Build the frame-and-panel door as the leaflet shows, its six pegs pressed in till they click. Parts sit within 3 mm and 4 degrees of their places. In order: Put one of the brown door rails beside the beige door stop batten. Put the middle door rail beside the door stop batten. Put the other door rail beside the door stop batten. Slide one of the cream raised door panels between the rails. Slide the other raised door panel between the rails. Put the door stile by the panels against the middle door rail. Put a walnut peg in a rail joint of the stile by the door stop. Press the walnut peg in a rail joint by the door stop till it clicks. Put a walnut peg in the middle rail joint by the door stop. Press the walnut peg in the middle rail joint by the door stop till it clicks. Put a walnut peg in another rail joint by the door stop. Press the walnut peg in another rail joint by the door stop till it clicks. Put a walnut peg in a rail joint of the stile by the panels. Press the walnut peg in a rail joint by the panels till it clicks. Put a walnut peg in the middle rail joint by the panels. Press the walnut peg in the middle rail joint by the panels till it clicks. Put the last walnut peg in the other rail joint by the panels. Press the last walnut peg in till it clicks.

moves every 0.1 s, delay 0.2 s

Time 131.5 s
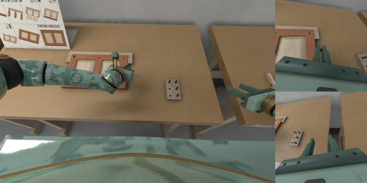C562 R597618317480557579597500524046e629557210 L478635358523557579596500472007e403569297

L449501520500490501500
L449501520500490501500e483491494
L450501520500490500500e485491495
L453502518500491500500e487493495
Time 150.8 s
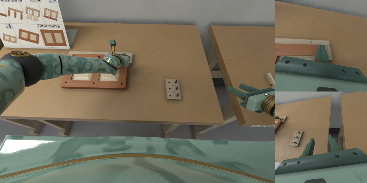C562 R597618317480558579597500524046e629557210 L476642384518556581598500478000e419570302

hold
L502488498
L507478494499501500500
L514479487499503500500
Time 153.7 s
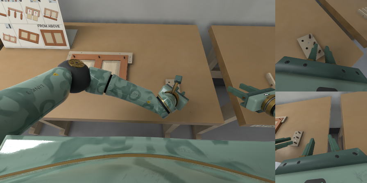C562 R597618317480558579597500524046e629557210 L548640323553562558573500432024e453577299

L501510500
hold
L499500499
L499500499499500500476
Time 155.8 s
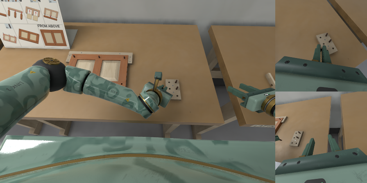C562 R597618317480557579597500524046e629557210 L521633325542562566585500447007e429577300

L440502504500488500500
L439502504500487501500
L440502503500487501500
L440502503500488500500e460493484
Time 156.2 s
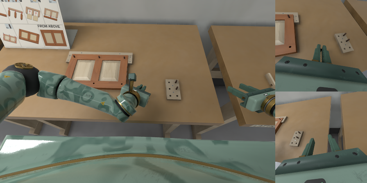C562 R597618317480557579597500524046e629557210 L496634326530562573593500462007e410578295

L440502503500488500500e460490483
L439502503500488500500e462489480
L440502503500488500500e464488478
L441502503501488500500e467486479
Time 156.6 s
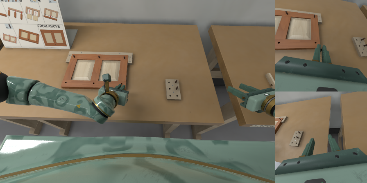C562 R597618317480557579597500524046e629557210 L472635327517562577598500479007e393574287

L441502503500488501500
L441501503500488501500
L440501503500487500500
L440501502500487500500
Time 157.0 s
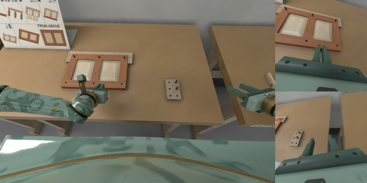C562 R597618317480557579597500524046e629557210 L447635328504562578600500496007e379567278

L440501502500488501500
L441501503500488501500e480480479
L441502503500488500500e483481480
L445501503500489500500e486483481
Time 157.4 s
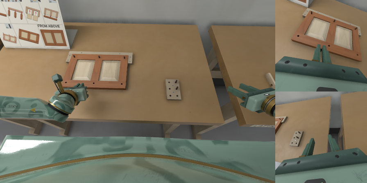C562 R597618317480557579597500524046e629557210 L422636329489562578599500513007e370560268

L464500501500493500500
L486499500
hold
hold
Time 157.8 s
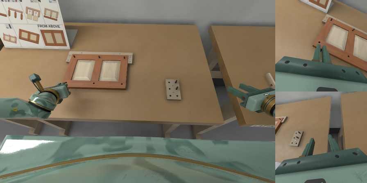C562 R597618317480557579597500524046e629557210 L403637330480562576597500526007e366555262

hold
hold
L501500500
hold
L501500499
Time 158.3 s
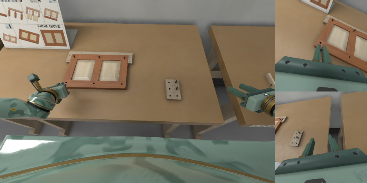C562 R597618317480557579597500524046e629557210 L403636330480562576597500526007e366555262

hold
hold
hold
hold
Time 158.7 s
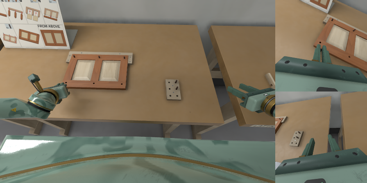C562 R597618317480557579597500524046e629557210 L404637329480562576597500526007e366556262

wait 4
L496502511
L493504522
L493505526
L494505522
L495505516
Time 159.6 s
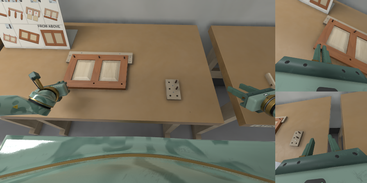C562 R597618317480557579597500524046e629557210 L402638335480562576597500526007e367556265

L497504511
L499504506
L499503502
L500503499
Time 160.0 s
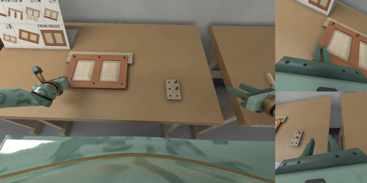C562 R597618317480557579597500524046e629557210 L400640342480562576597500526007e369557268

L500504499
L500505499
L500504500
L500502500
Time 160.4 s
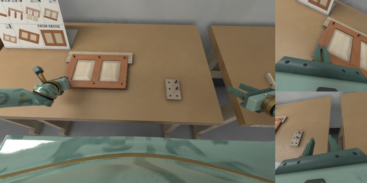C562 R597618317480557579597500524046e629557210 L400642342480562576597500526007e369558268

hold
hold
L500504500
L500507500
L500507499
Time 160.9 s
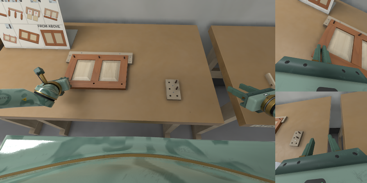C562 R597618317480557579597500524046e629557210 L400643342480562576597500526007e370559268

L500505499500500500510
hold
hold
hold
